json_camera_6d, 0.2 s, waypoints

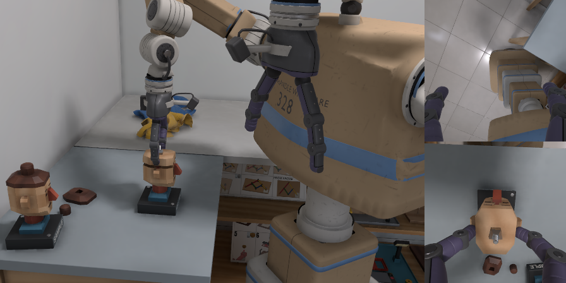R -122 26 942, -5 92 38, -8 38 -92, 50, tips 0 -33 146, 0 33 147. L 92 -2 553, -4 93 38, -46 -35 82, 126, tips 0 75 146, 0 -74 147. Base. Camera 1299, 4 -93 -37
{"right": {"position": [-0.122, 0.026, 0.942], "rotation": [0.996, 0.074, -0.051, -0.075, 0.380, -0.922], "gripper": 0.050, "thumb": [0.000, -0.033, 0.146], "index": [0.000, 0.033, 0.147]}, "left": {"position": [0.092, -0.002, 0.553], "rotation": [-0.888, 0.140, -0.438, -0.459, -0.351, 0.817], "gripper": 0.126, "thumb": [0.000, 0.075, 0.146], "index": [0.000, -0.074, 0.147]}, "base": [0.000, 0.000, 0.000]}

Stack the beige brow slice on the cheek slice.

{"right": {"position": [-0.123, 0.033, 0.946], "rotation": [0.996, 0.075, -0.050, -0.075, 0.378, -0.923], "gripper": 0.050, "thumb": [0.000, -0.035, 0.146], "index": [0.000, 0.035, 0.147]}, "left": {"position": [0.092, -0.003, 0.553], "rotation": [-0.888, 0.139, -0.439, -0.459, -0.351, 0.816], "gripper": 0.126, "thumb": [0.000, 0.075, 0.146], "index": [0.000, -0.074, 0.147]}, "base": [0.000, 0.000, 0.000]}
